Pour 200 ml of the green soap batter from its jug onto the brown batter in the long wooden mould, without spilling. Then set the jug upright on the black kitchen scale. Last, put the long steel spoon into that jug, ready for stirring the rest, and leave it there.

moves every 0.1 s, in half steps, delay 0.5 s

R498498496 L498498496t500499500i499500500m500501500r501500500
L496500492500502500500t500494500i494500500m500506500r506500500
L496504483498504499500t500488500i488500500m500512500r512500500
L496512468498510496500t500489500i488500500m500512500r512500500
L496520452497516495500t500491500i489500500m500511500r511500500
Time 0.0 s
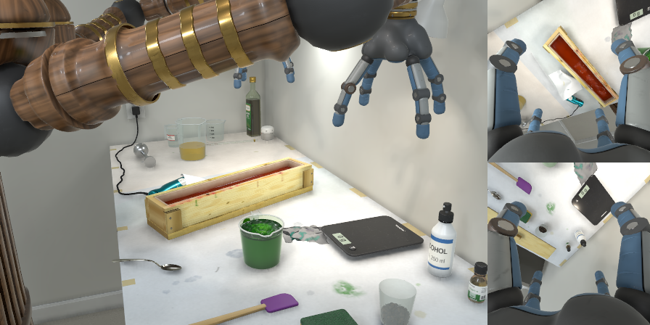C518 R572545468502600509597496522195t500390679i609500679m500609679r391500679e522493370 L516543599510600499562493422195t500610679i610500679m500390679r390500679e408495617

L495528434495522493500t500494500i489500500m500511500r511500500
L494536417494528492500t500495500i489500500m500511500r511500500
L491542407491532492500t500495500i489500500m500511500r511500500
L493544403489534491500t500493500i489500500m500511500r511500500
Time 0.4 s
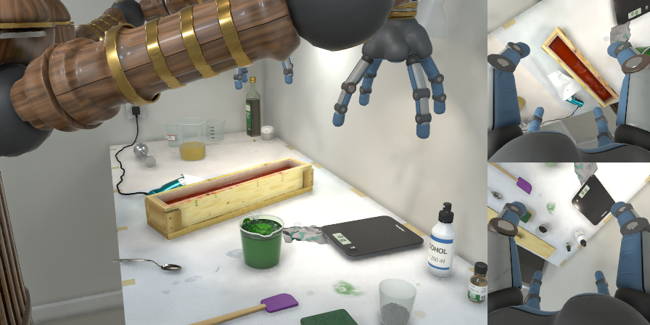C518 R572545468502600509597496522195t500390679i609500679m500609679r391500679e522493370 L516544597510599498561492421181t500601679i601500679m500399679r400500679e408496617

L494546401491534490500t500492500i489500500m500511500r511500500
L493546403491534490500t500491500i495500500m500505500r505500500
L493546403489534491500t500491500i495500500m500505500r505500500
L493546403489534491500t500491500i496500500m500504500r504500500
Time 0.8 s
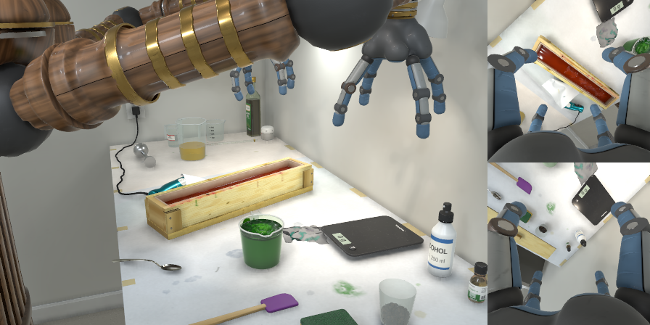C518 R572545468502600509597496522195t500390679i609500679m500609679r391500679e522493370 L515552581515599492544487411159t500592679i587500679m500413679r413500679e407501618

L493546403491534490500t500502500i498500500m500502500r502500500
L493546403491534490500t500496500i488500499m500512499r512500499
L493546403489534491500t500499500i499500500m500501500r501500500
L494546401491534490500t500496500
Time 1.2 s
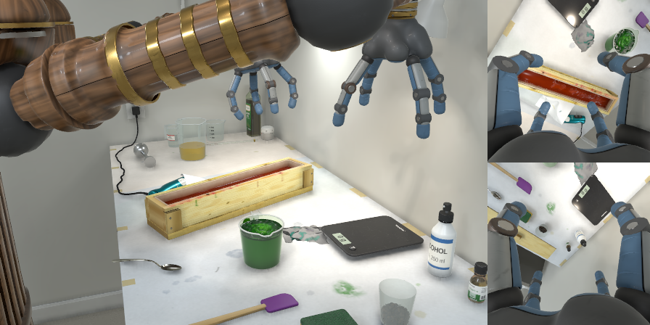C518 R572545468502600509597496522195t500390679i609500679m500609679r391500679e522493370 L515562560518597481519478404139t500582679i577500679m500423679r423500679e410512620

L493544403491534490500t500498500i501500500m500499500r499500500
L493546403492534491500t500497500i502500500m500498500r498500500
L494546404492532491500
L493548406491530492500
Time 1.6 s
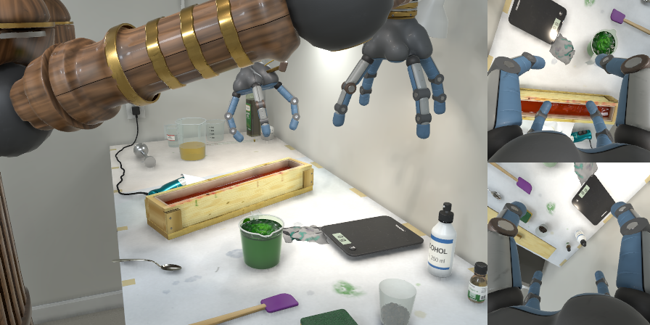C518 R572545468502600509597496522195t500390679i609500679m500609679r391500679e522493370 L513572539519594470492471405127t500577679i569500679m500431679r431500679e415524619

L493550408491526492500
L494554414494520492500
L495552428497514495500
L495544444497508497500e530542473
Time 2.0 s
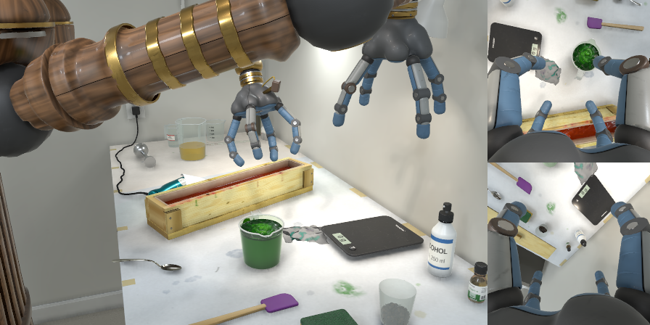C518 R572545467502600509597496522195t500390679i609500679m500609679r391500679e522493370 L512583517516590460466467412125t500574679i571500679m500429679r429500679e424536616

L495534459
L496522473
R497498500 L496510489
L497504497
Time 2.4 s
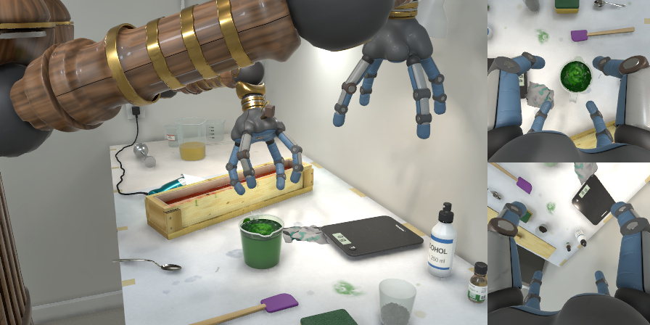C518 R572545467502600509597496522195t500390679i609500679m500609679r391500679e522493370 L512594498513587453449465422126t500573679i572500679m500428679r428500679e434546610

hold
L498498499
hold
L492502501500504500500
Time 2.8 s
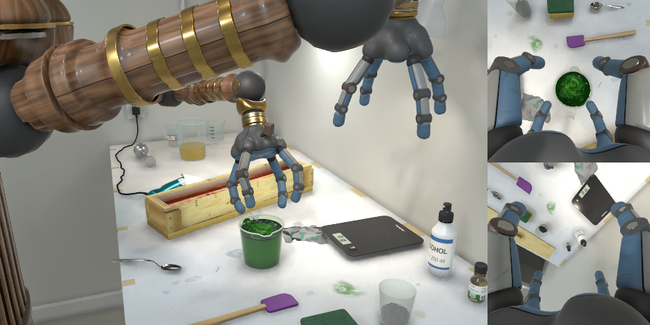C518 R572545467502600509597496522195t500390679i609500679m500609679r391500679e522493370 L511601490512587452447465423126t500573679i572500679m500428679r428500679e438552605

L482510506500510500500
L479526506500512500500
L485542503500510500500
L492554501
L497562500
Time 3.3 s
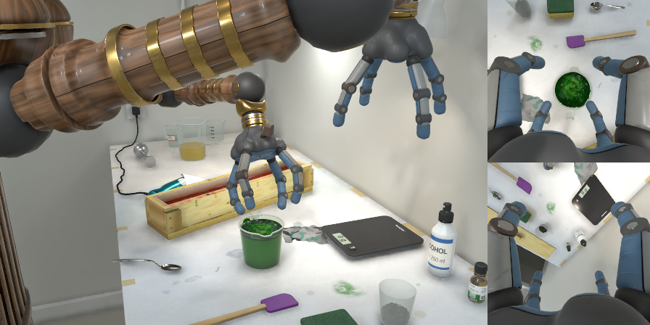C518 R572545467502600509597496522195t500390679i609500679m500609679r391500679e522493370 L511601490512587452447465423126t500573679i572500679m500428679r428500679e439553605

L498562499
L498554499
L497540500
L499526502501500498500
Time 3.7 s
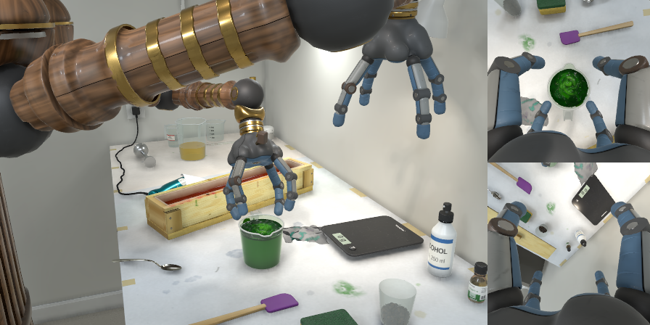C518 R572545467502600509597496522195t500390679i609500679m500609679r391500679e522493370 L508607491509587451441464427126t500573679i572500679m500428679r428500679e436556606

L497514500
hold
hold
hold
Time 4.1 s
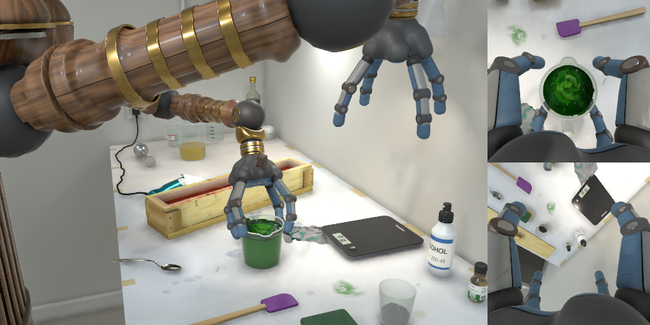C518 R572545467502600509597496522195t500390679i609500679m500609679r391500679e522493370 L508620491508587451441464428126t500573679i572500679m500428679r428500679e434563604

hold
hold
L497496497
hold
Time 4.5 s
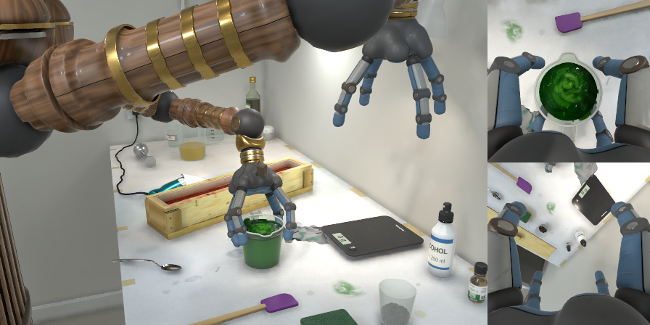C518 R572545467502600509597496522195t500390679i609500679m500609679r391500679e522493370 L508624491509587451441465428126t500573679i572500679m500428679r428500679e433564604

hold
Li499500500m500501500r501500500
Lt500495500i495500500m500505500r505500500
L496498499
Lt500495500i495500500m500505500r505500500
Lt500495500i495500500m500505500r505500500
Lt500495500i495500500m500505500r505500500
Lt500495500i495500500m500501500r505500500
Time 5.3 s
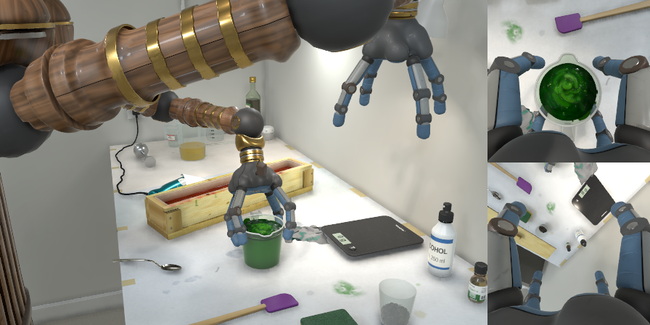C518 R572545467502600509597496522195t500390679i609500679m500609679r391500679e522493370 L508624491509587451441465428125t500573679i572500679m500428679r428500679e433564604

Lt500495500i495500500m500499500r505500500
Lt500494500i495500500m500499500r505500500
Lt500494500i499500500r501500500
Lt500498500
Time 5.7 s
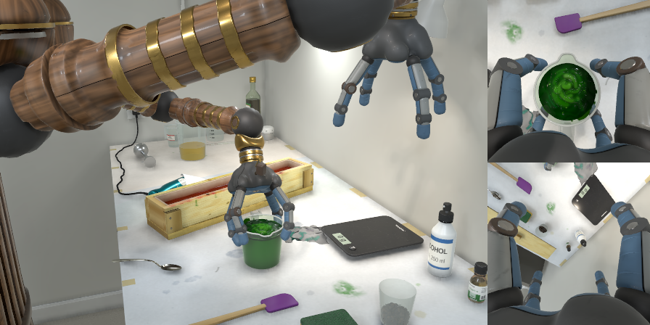C518 R572545467502600509597496522195t500390679i609500679m500609679r391500679e522493370 L507624491509587451441465428113t500566679i566500679m500433679r434500679e433564604

Lt500493498i488500498m500511498r512500498
Lt500486496i477500495m500522496r523500495
Lt500480494i470500491m500529493r530500491
Li471500492r529500492
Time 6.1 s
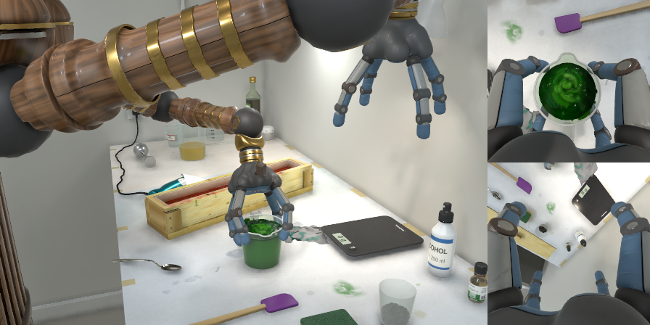C518 R572545467502600509597496522195t500390679i609500679m500609679r391500679e522493370 L507624491509587451441465428106t500559679i562500679m500433679r438500679e433564604

Lt500483495
hold
hold
L497496500
L497488500498496499500
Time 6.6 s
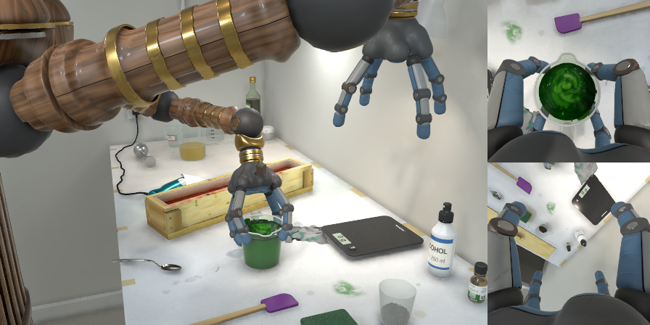C518 R572545467502600509597496522195t500390679i609500679m500609679r391500679e522493370 L507624491509587451441465427101t500556678i560500679m500436679r440500679e433564604

L497476503498492499500e492502504
L495460506500486500500
L493452515500480500500
L492446525500474500500
L492448538500468500500
